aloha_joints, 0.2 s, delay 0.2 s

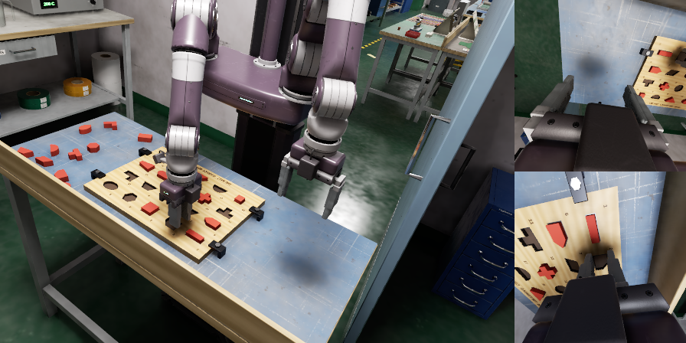R joints -38 69 4 76 0 31 -53, 438 105 59, -1 0 -100, 100 1 -1, 27. L joints 32 27 10 112 0 30 -32, 372 382 235, 1 0 -100, 0 -100 0, 94. Torso joints 796. Base. Camera 953 564 682, -74 -39 -55, -54 83 15
[0.553, 0.470, 0.183, 1.960, 0.006, 0.520, -0.557, 1.00, -0.658, 1.205, 0.073, 1.328, 0.005, 0.542, -0.931, 0.28, 0.796, 0.000, 0.000, 0.000]

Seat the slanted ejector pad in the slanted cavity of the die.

[0.554, 0.450, 0.235, 1.930, 0.006, 0.518, -0.558, 1.00, -0.425, 1.115, 0.079, 1.601, -0.012, 0.358, -1.164, 0.32, 0.799, 0.000, 0.000, 0.000]
